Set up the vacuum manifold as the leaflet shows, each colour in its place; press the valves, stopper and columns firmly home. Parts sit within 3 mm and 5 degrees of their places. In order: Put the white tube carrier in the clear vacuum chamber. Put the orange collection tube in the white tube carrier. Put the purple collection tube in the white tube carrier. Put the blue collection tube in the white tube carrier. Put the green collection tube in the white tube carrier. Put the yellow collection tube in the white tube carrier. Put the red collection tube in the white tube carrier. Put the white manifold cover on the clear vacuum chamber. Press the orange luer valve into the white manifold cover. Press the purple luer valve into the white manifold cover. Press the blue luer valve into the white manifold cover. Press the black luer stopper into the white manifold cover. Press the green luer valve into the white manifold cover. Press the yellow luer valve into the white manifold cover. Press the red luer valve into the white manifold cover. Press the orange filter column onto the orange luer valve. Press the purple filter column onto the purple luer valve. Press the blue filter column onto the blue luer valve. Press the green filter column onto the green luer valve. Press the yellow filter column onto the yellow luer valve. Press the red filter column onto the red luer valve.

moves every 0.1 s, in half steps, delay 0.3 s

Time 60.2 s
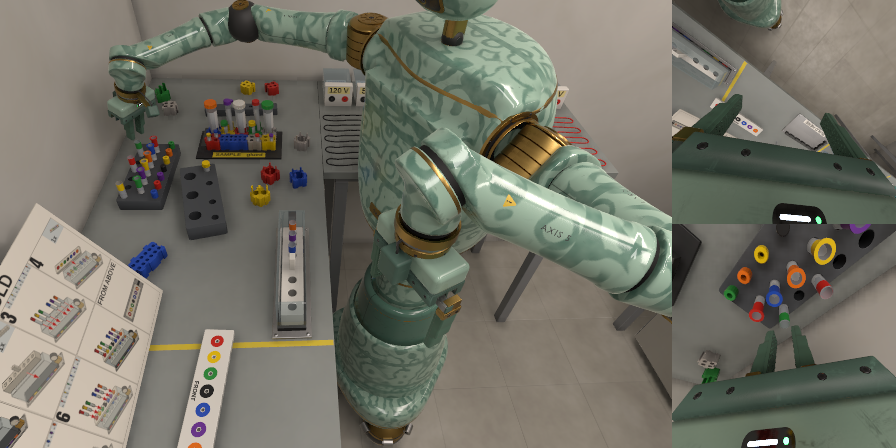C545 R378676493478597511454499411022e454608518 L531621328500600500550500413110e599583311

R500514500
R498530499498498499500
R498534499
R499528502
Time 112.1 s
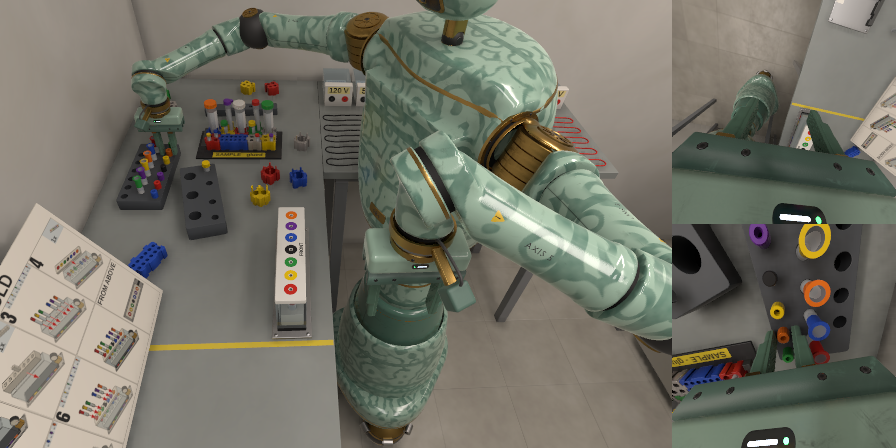C545 R397690494501600498400501492022e459615527 L530621327501600500400501493069e595591309

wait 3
R500490500
R500472500
R500450500
R500428500
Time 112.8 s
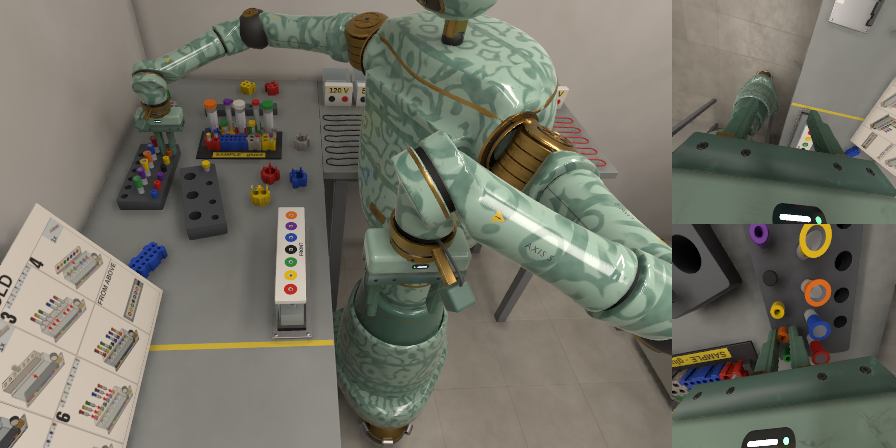C545 R397690494501600498400501492015e459615527 L530621327501600500400501493069e595591309

R500416500
R500412500
R508410491
R524408480
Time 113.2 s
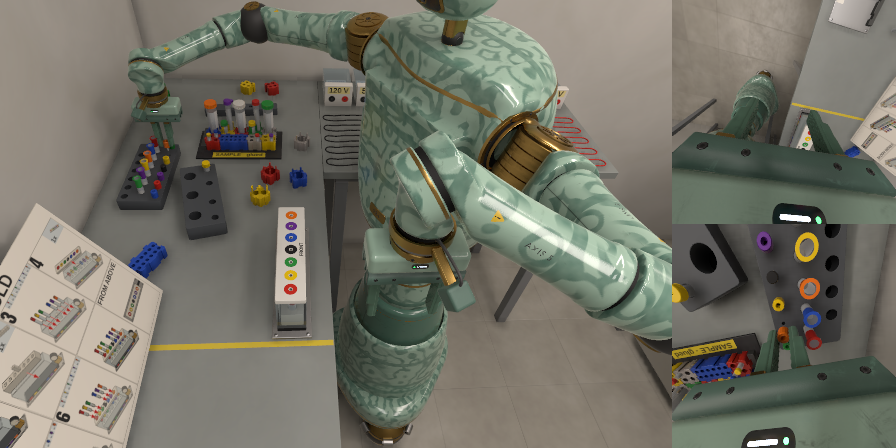C545 R397678494501600498400500492015e460610530 L530621327501600500400501493069e595591309

R543426462500502500500
R566456443
R577480434
R583492429
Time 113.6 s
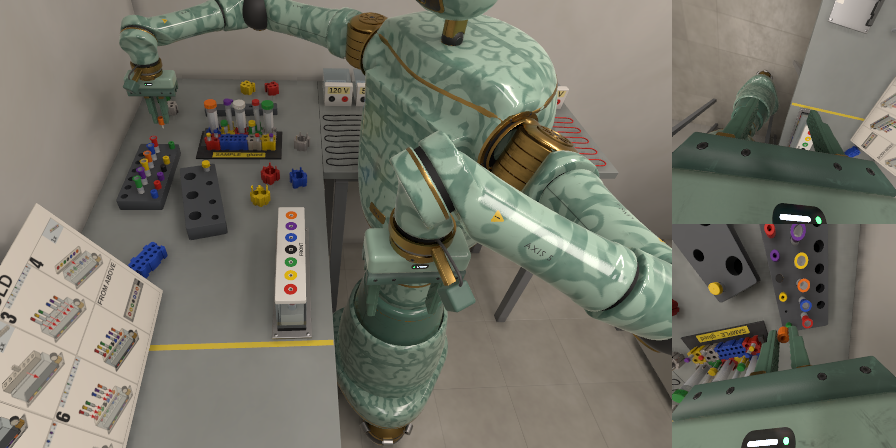C545 R400659491500600498400500492015e461603533 L530621327501600500400501493069e595591309

R582498428
R583500426
R584498427e490496486
R584498427
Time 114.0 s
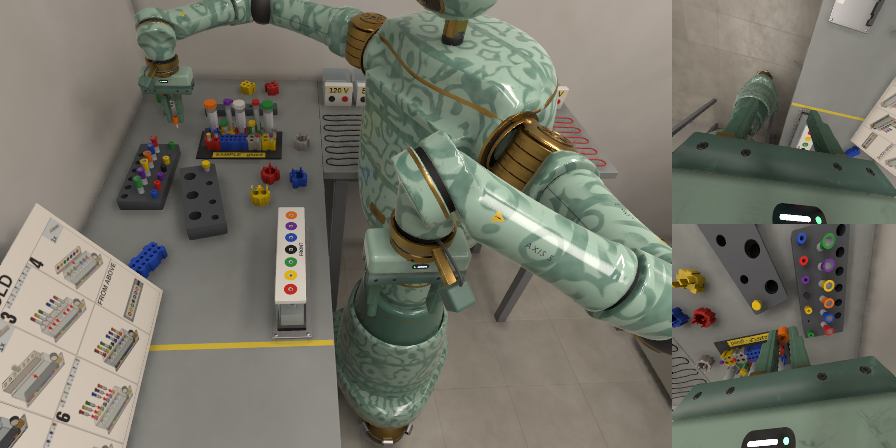C545 R417655477500600499400500493015e462603534 L530621327501600500400501493069e595591309

R584498427
R584498427
R584498427
R583498426
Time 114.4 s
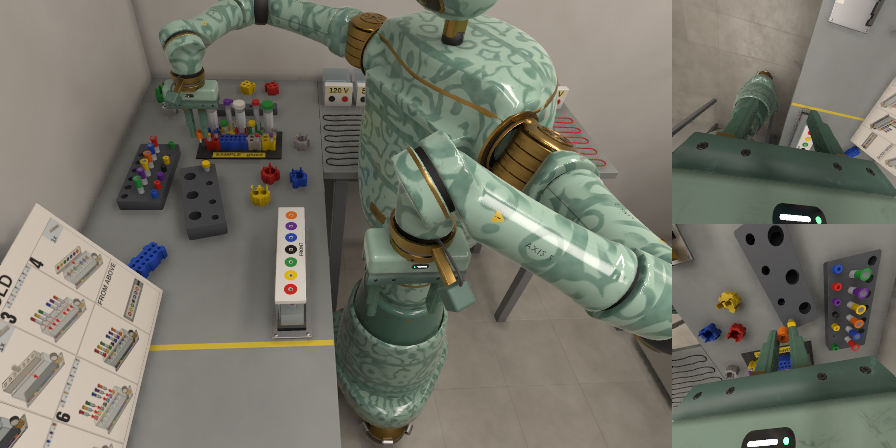C545 R434654463500600499400500493015e460602530 L530621327501600500400501493069e595590309

R584498424
R584498427
R583496429
R584496427
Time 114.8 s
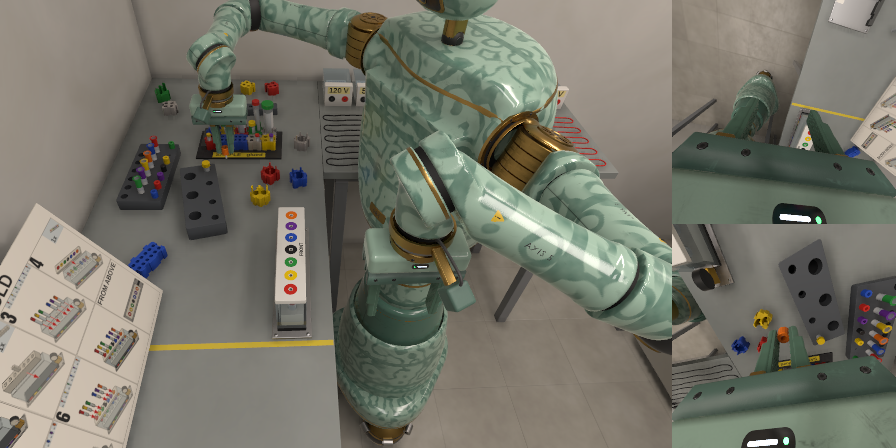C545 R453654448500600499400500493015e454603518 L530621327501600500400501493069e595590309

R584498427
R583498429
R576508436
R562528446
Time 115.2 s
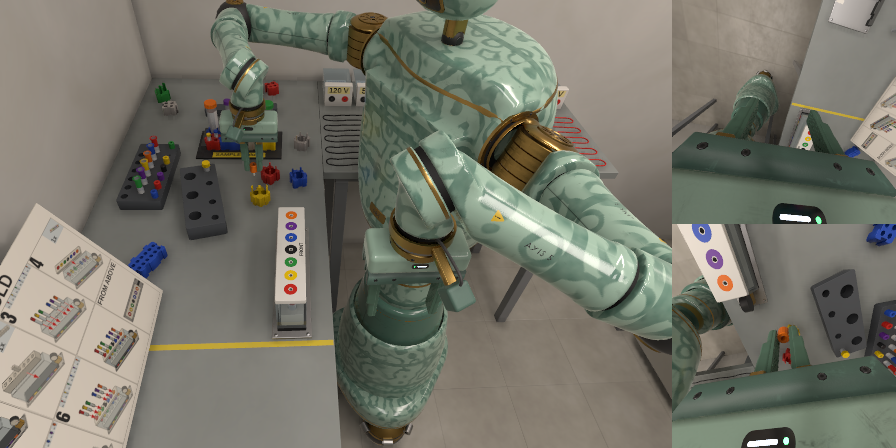C545 R470653433500600500400500493015e449604500 L530621327501600500400501493069e595590309

R542540464
R520538485
R505526496500500500500
hold
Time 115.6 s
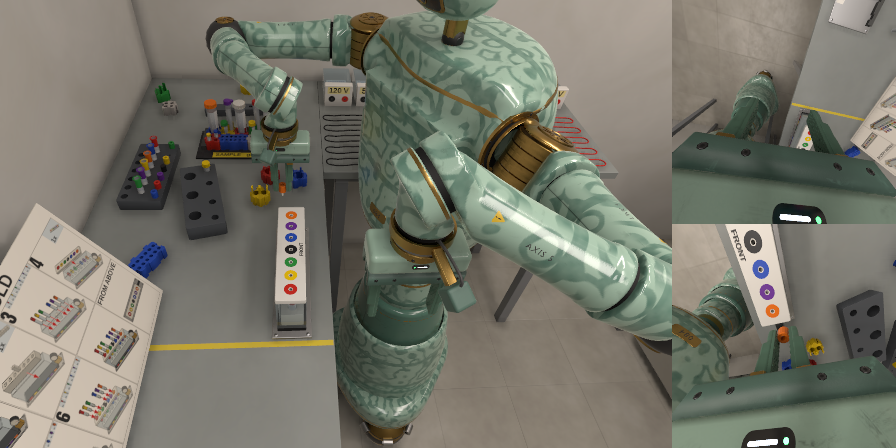C545 R485657420501600500400501493015e449608482 L530621326501600500400501493069e595590309

R500502500
hold
hold
hold
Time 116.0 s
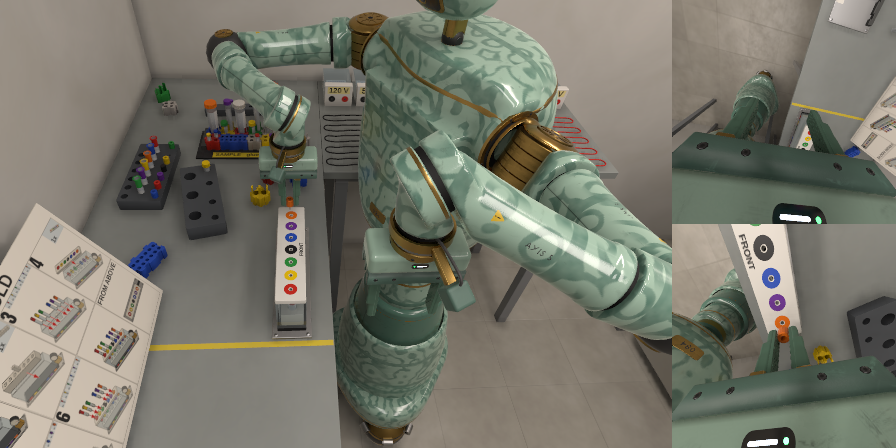C545 R487662419501600500400501493015e449610481 L530621327501600500400501493069e595591309

R503508502500502500500
R506516499
R506514499500502500500
hold
hold
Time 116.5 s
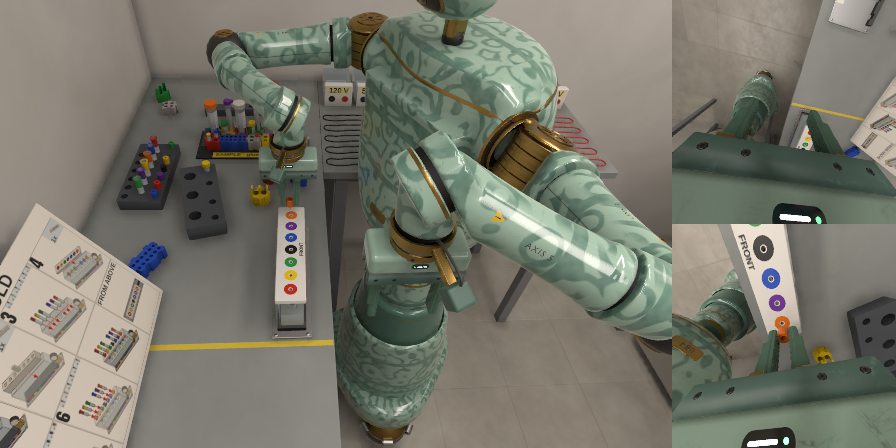C545 R487663419501600500400501494015e450612481 L530621327501600500400501493069e595591309

hold
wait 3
R501504503
R501510503
R501514503
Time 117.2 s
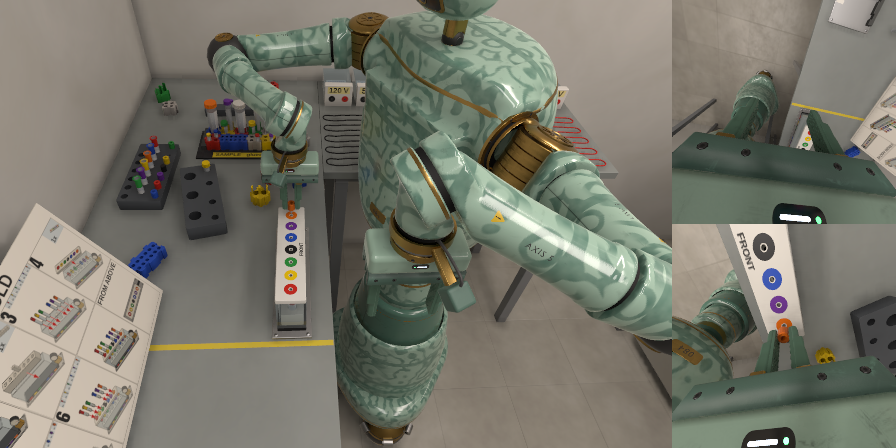C545 R487664419501600500400501494015e450612481 L530621327501600500400501493069e595591309

R500514500
hold
hold
hold
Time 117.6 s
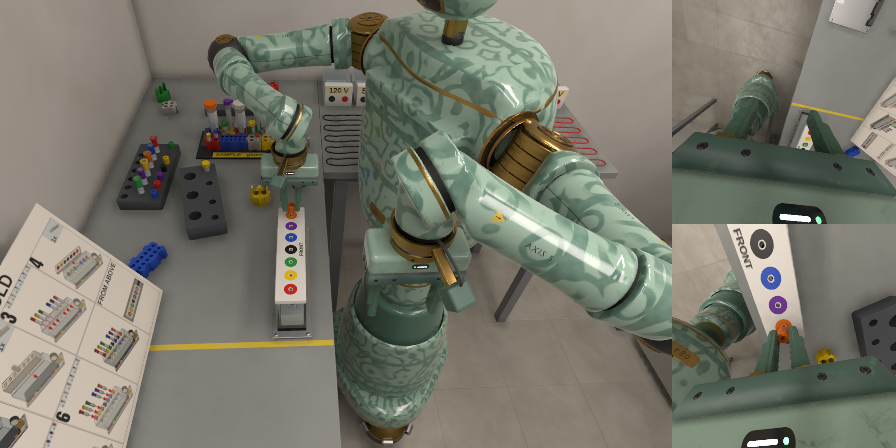C545 R487667419501600500400501494015e450614482 L530621327501600500400501493069e595591309

R500508500
R500514500
R500518500
R500516500
R500520500
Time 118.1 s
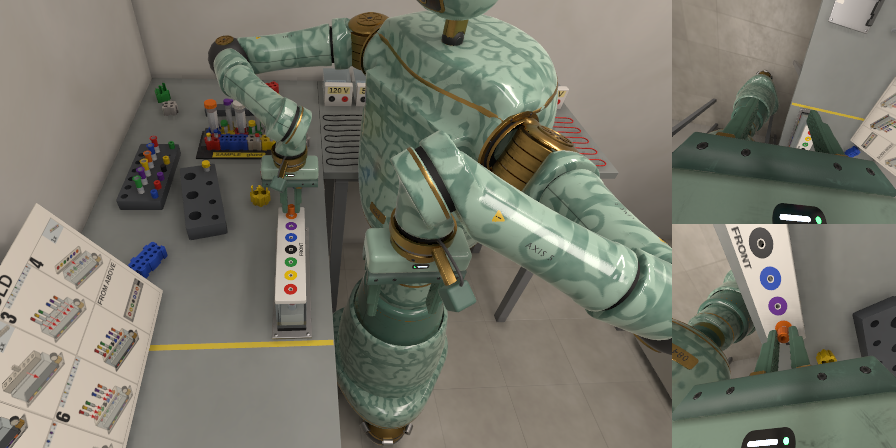C545 R487668419501600500400501494015e450614482 L530621327501600500400501493069e595591309

R500524500
hold
hold
R502510501
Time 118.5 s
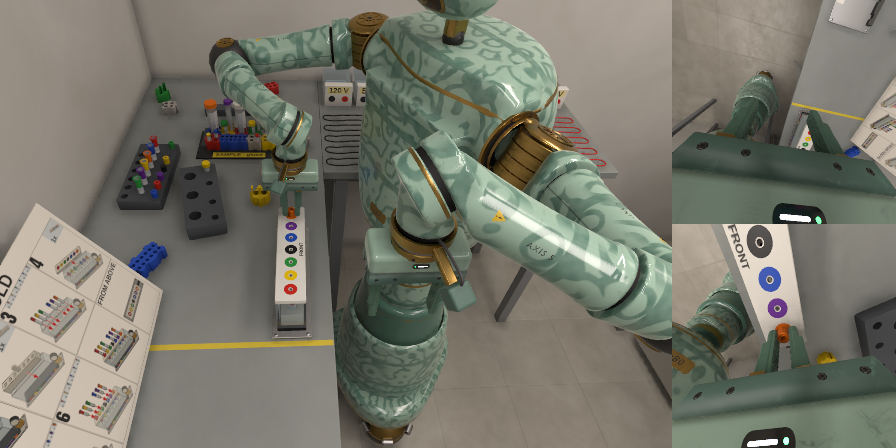C545 R487669419501600500400501494015e450615482 L530621327501600500400501493069e595590309

R502504501
R502502501
hold
hold
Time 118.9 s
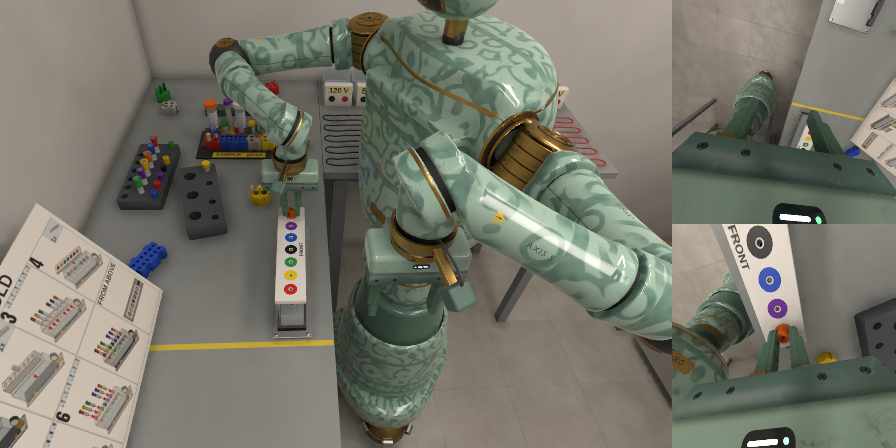C545 R487670419501600500400501494015e450615482 L530621327501600500400501493069e595591309

R502502501500500500510
R502502501500500500508
hold
hold
hold
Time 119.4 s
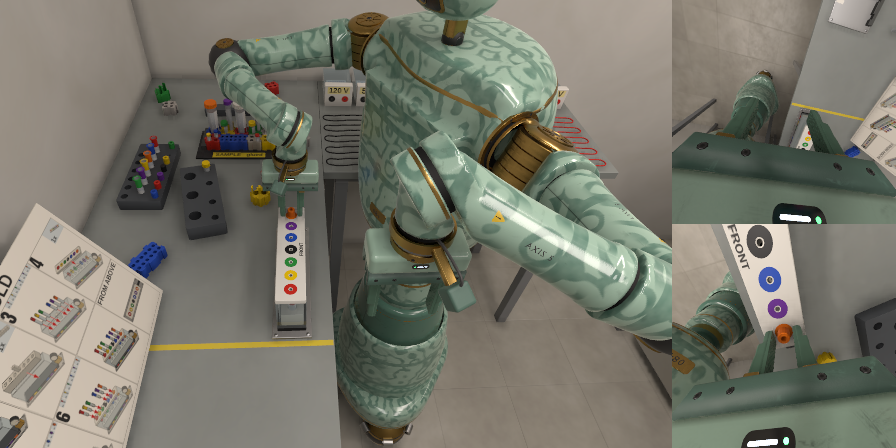C545 R487670419500600500400500494024e450615482 L530621327501600500400501493069e595591309

hold
R500490500
R500472500
R487456508
R466450520
R442460535
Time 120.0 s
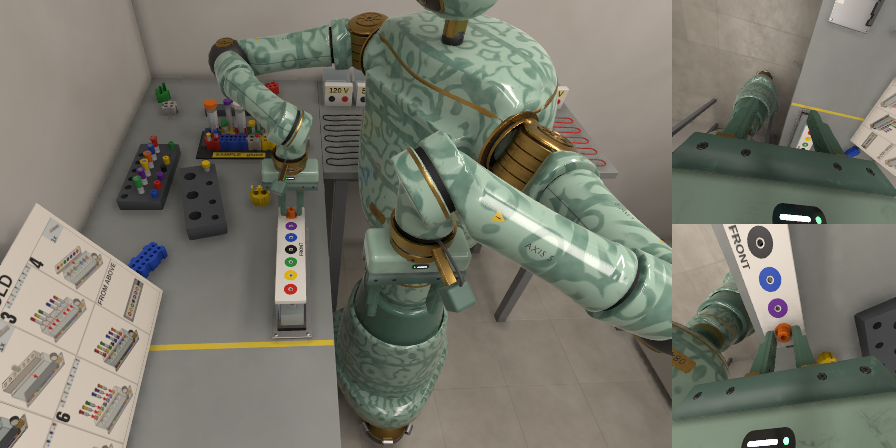C545 R487667419501600500400501494023e450614481 L530621327501600500400501493069e595591309

R421482547
R408496556
R404502558
R404502558
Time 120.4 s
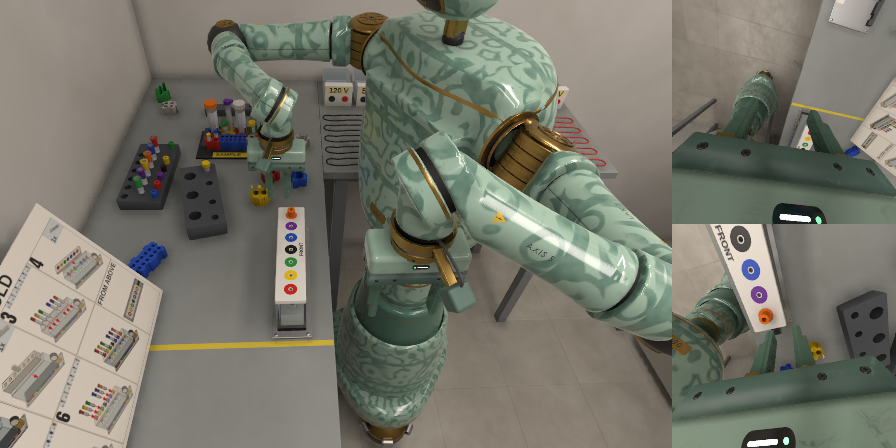C545 R476660425501600500400501494023e449607493 L530621327501600501400501493069e595591309

R405502556
R406500554
R406500554
R407502557
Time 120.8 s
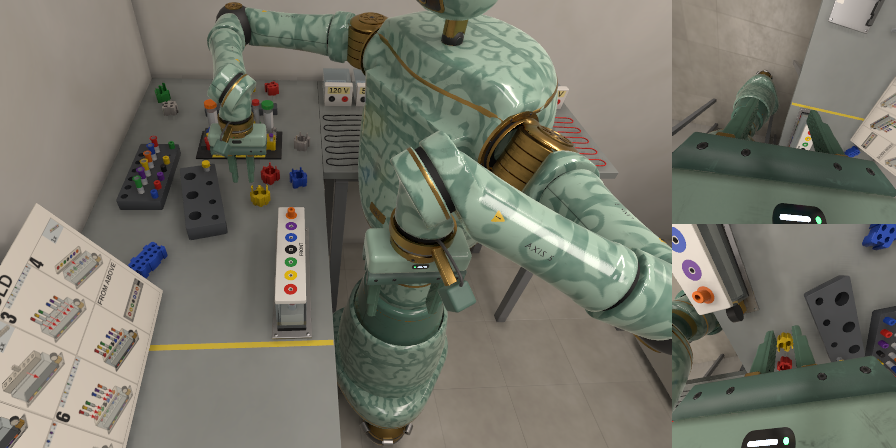C545 R455660437501600499400501494023e451605510 L530621327501600501400501493069e595591309

R407502557
R406500554
R405500556
R405502556500502500500
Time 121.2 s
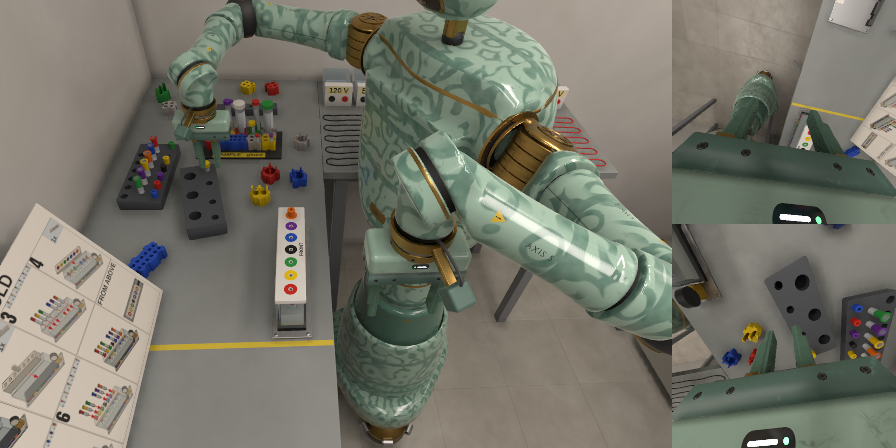C545 R435660448501600499400501494023e454604519 L530621327501600500400501493069e595591309

R406502554
R408510553
R410522552
R430544542
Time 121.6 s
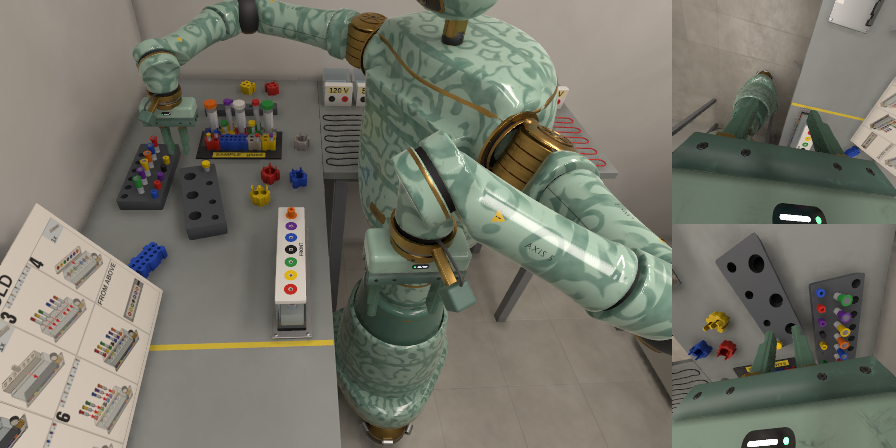C545 R414661460502600498400502495023e455603520 L530621327501600500400501493069e595591309

R456568525
R479572510
R494552501
R501530498
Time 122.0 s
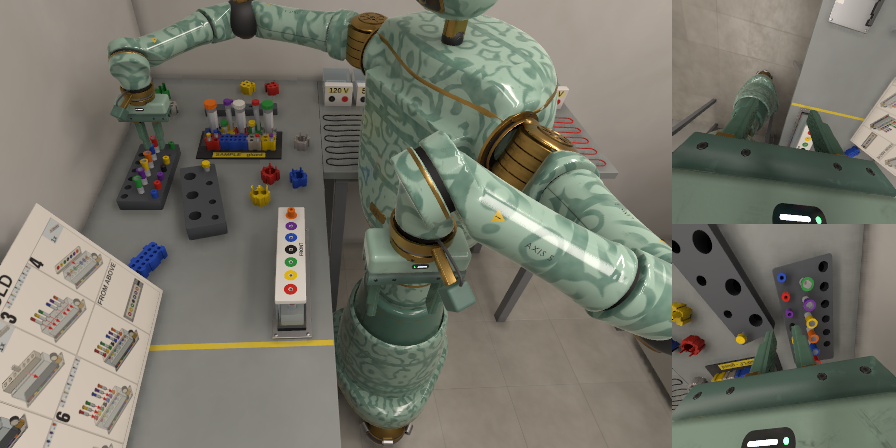C545 R399670468502600498400502495023e453607516 L530621327501600500400501493069e595591309

hold
hold
R501500498500498500500
hold
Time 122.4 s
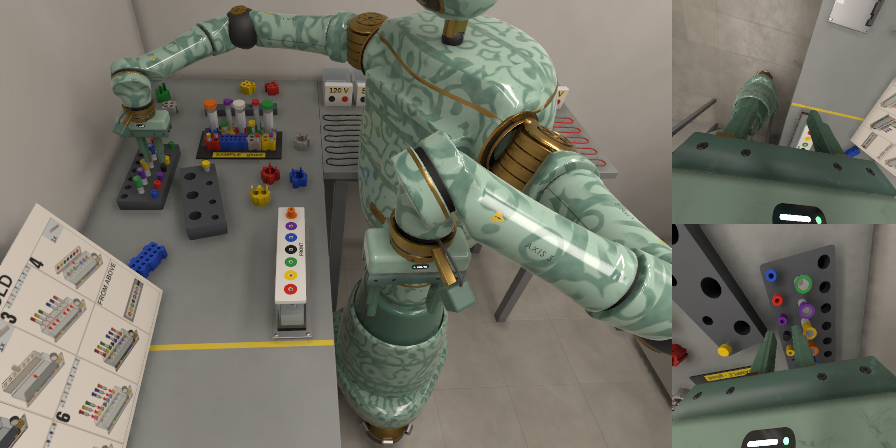C545 R398677469501600498400501495023e453610515 L530621327501600500400501493069e595591309

hold
R502498501
hold
hold
R503514499
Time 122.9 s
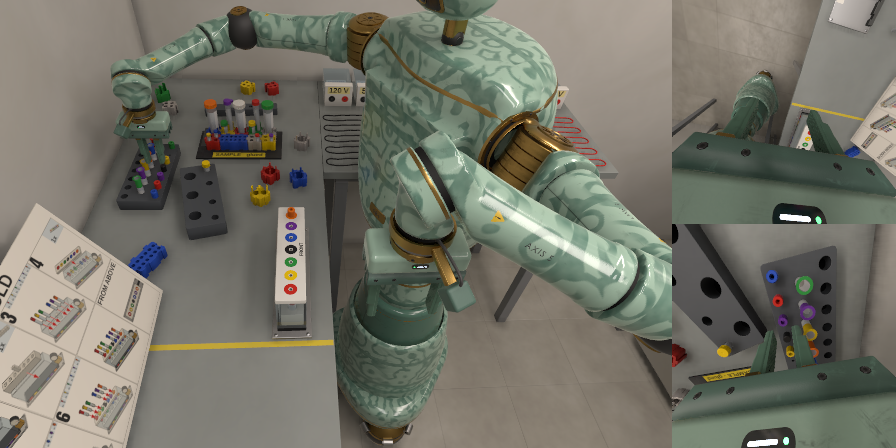C545 R398677468501600498400501494023e453610515 L530621327501600500400501493069e595591309

R503532499
R503546499
R502550501
R502542501
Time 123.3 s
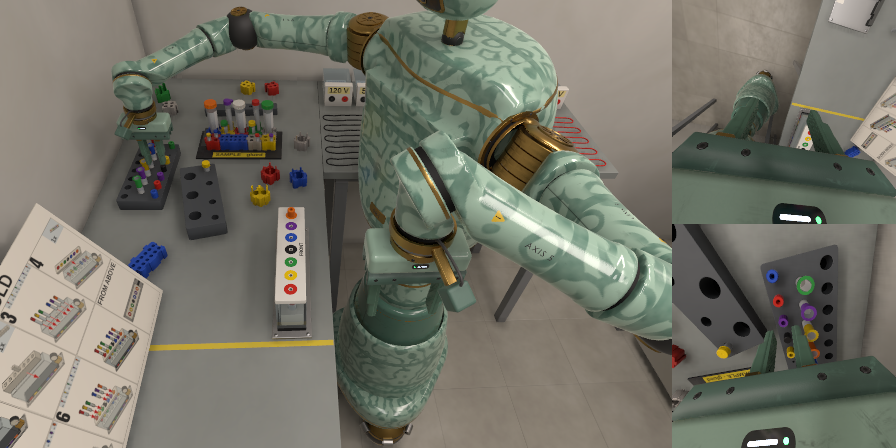C545 R398681468501600498400501494023e453612515 L530621327501600500400501493069e595591309

R503528499
R503514499
R502504501
hold
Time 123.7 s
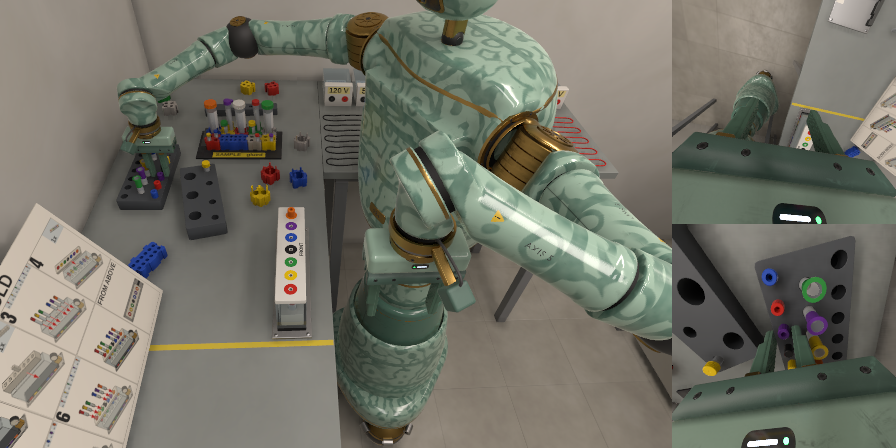C545 R399690468501600498400501495023e453616513 L530621327501600500400501493069e595591309

hold
hold
R500498500500500500477
hold
hold
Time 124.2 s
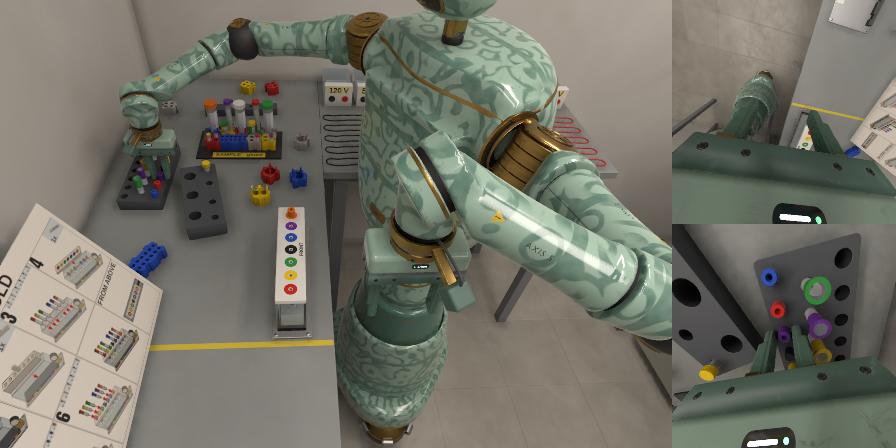C545 R399690469501600498400501495023e453616513 L530621327501600500400501493069e595591309

hold
hold
hold
R500490500
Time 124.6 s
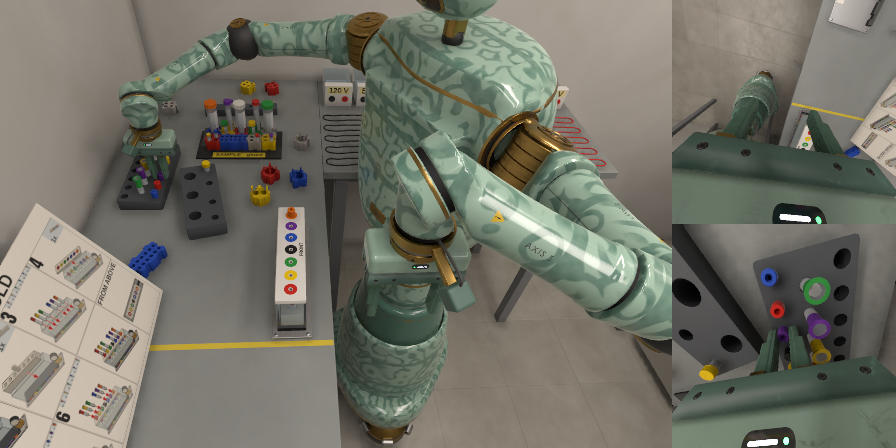C545 R399690469501600498400501495015e453616513 L530621327501600500400501493069e595591309

R500472500
R500448500
R502426501
R503412499
R503408499
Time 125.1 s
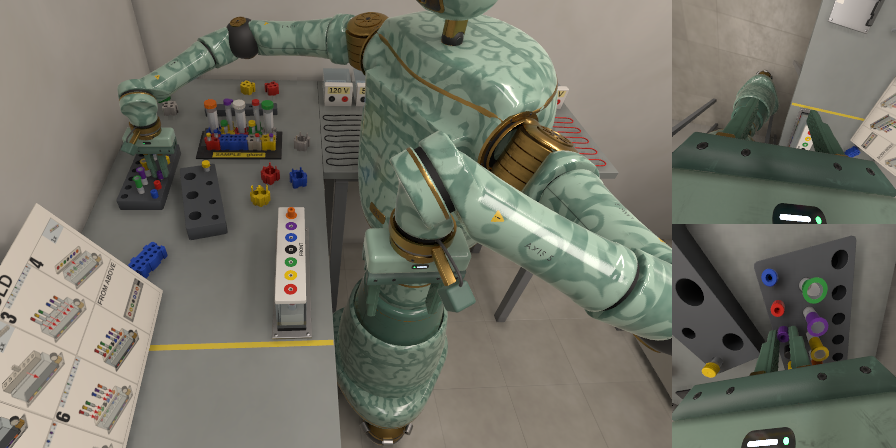C545 R398686468501600498400501495015e453614514 L530621327501600500400501493069e595591309

R511408491
R532412478
R558432462
R578460447
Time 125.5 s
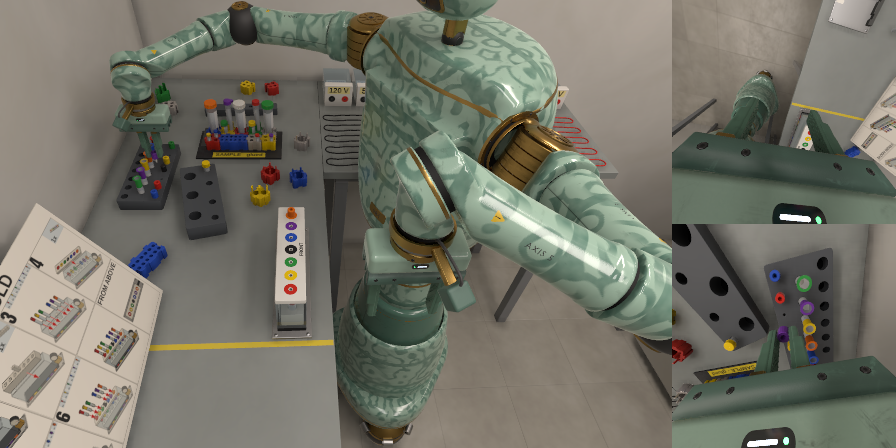C545 R399668468501600498400501494015e453605517 L530621327501600500400501493069e595591309

R588482439
R591492439
R595496437
R595498437
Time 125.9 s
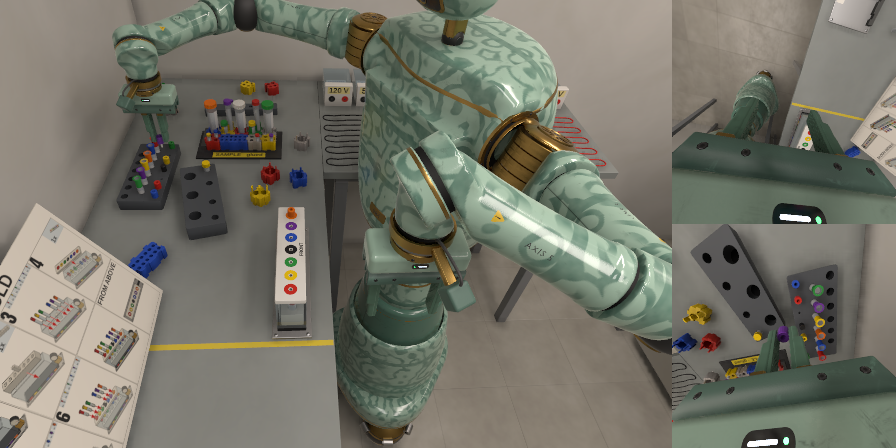C545 R412655460501600499400501494015e454601519 L530621327501600500400501493069e595591309

R595496437
R596496435
R596496435500502500500
R596496435
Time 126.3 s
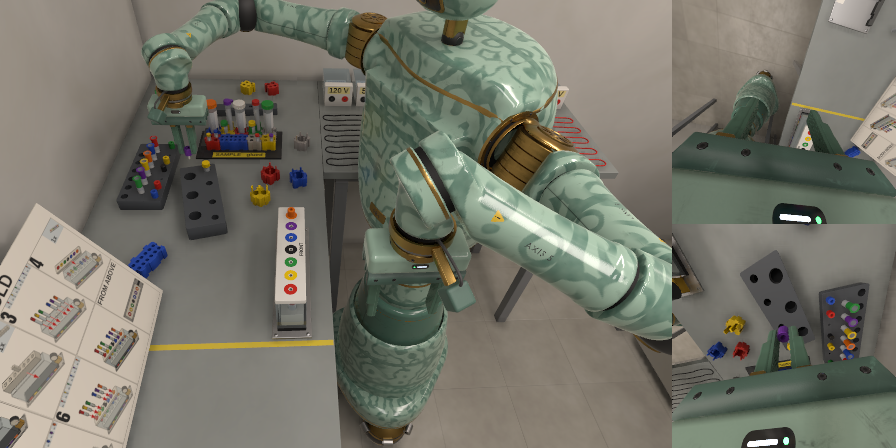C545 R432654447501600499400501494015e453601516 L530621327501600500400501493069e595591309

R595496437
R593496436
R593496436
R594496438e493514415
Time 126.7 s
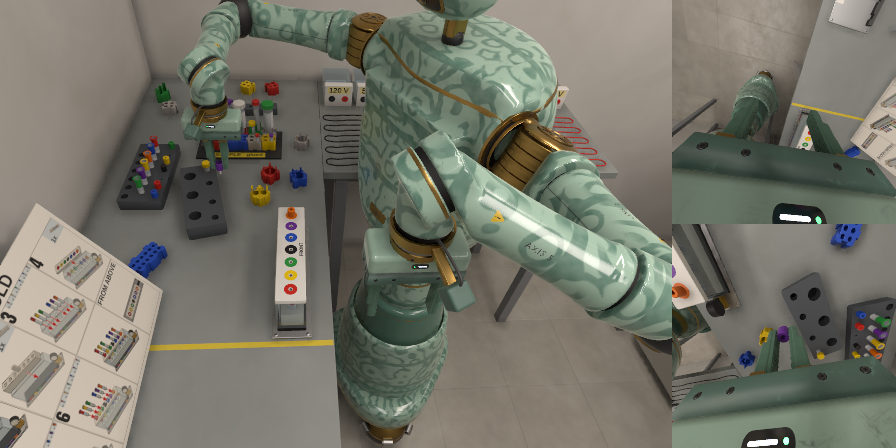C545 R455653432500600500400500495015e450602505 L530621327501600500400501493069e595590309

R595496437
R594498438
R581516446
R555548463
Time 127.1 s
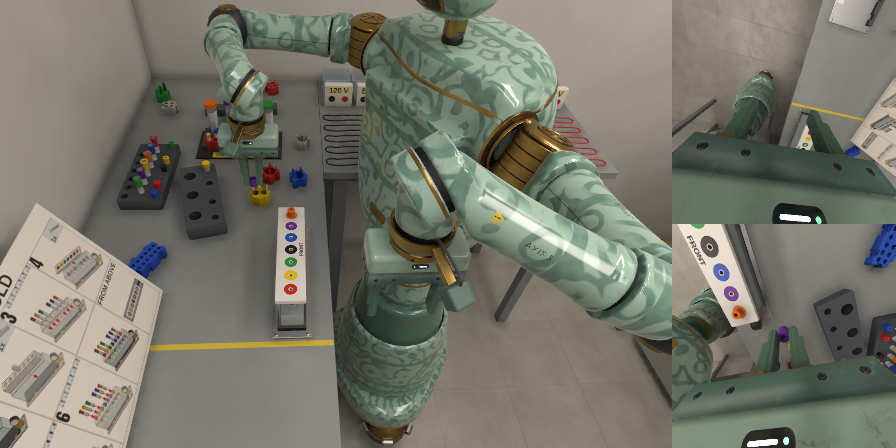C545 R473653421501600500400501495015e449603487 L530621327501600500400501493069e595590309

R531562480
R511550495
R502528501
R499512502
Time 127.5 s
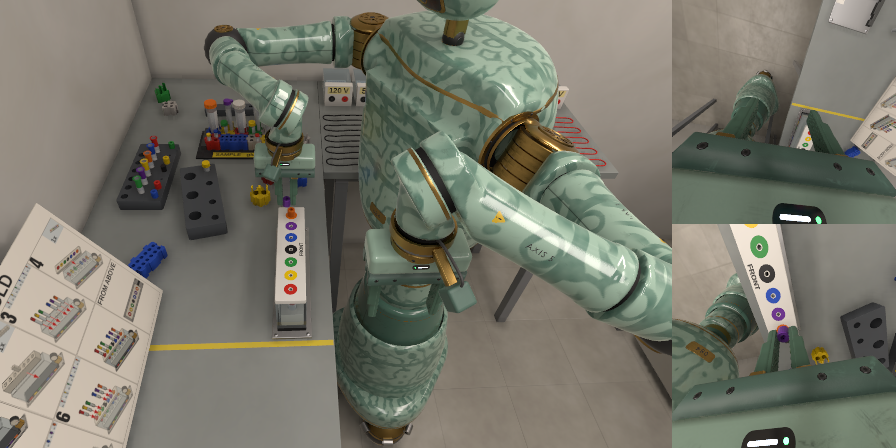C545 R488659411501600501400501495015e451609473 L530621326501600500400501493069e595590309

hold
hold
hold
hold
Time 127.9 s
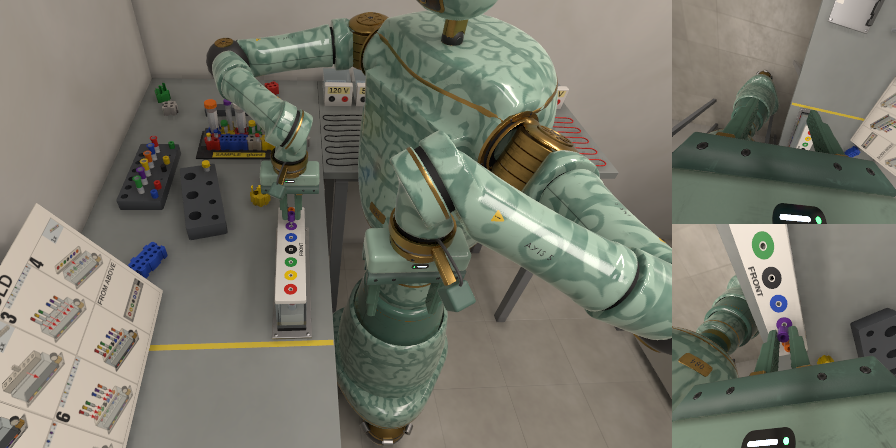C545 R488665411501600500400501495015e451612474 L530621327501600500400501493069e595590309

R502504501
R501510503
R499514502
R499512502
R500508500
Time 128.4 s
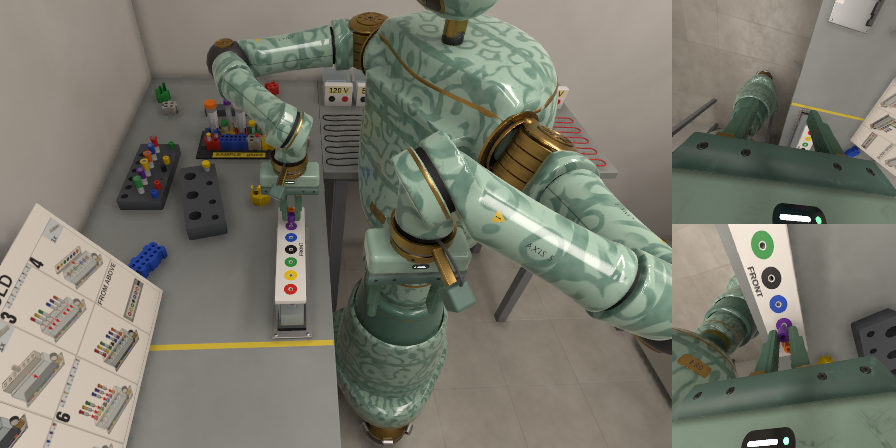C545 R488666411501600500400501495015e451612474 L530621327501600501400501493069e595590309

hold
hold
hold
R500512500
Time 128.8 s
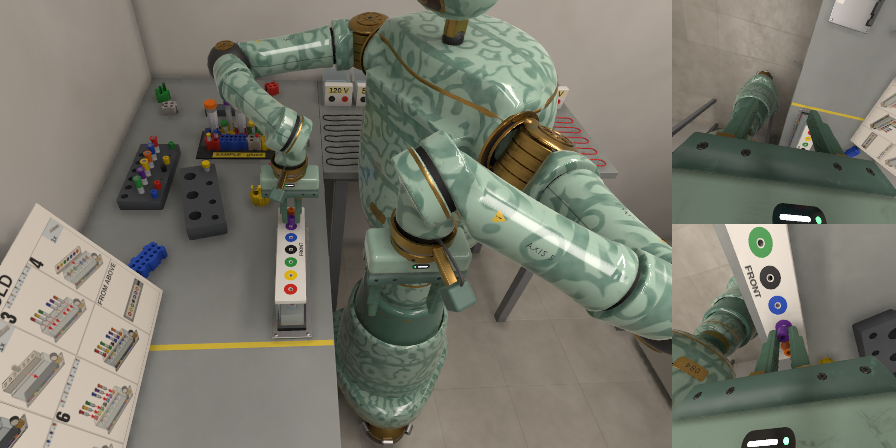C545 R488667411501600500400501495015e451613474 L530621327501600500400501493069e595590309

R500520500
R500524500
R500526500
R500524500
R501518503
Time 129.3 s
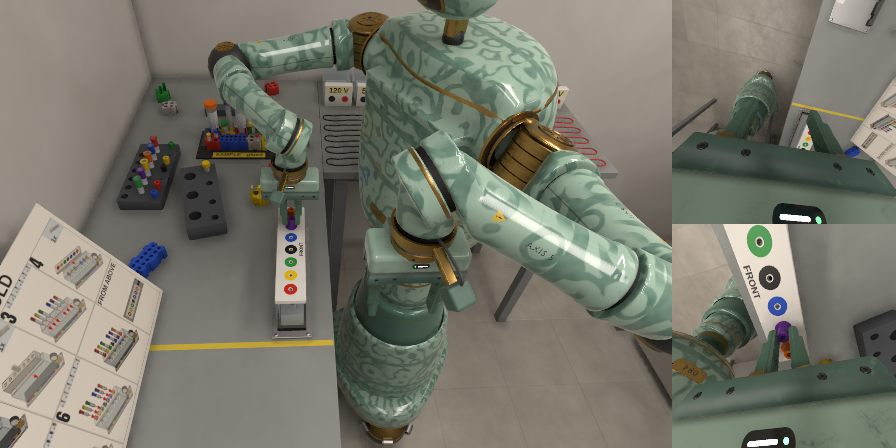C545 R488669411501600500400501495015e451614474 L530621327501600500400501493069e595590309

R501512503
R501504503
R501502503
hold
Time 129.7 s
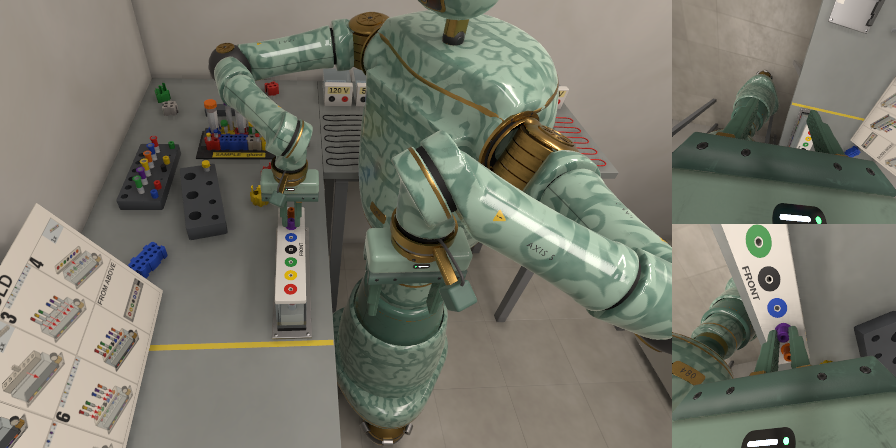C545 R488669411501600499400501495015e451615474 L530621327501600500400501493069e595591309

hold
R502502501500500500510
R502502501500500500508
hold
hold
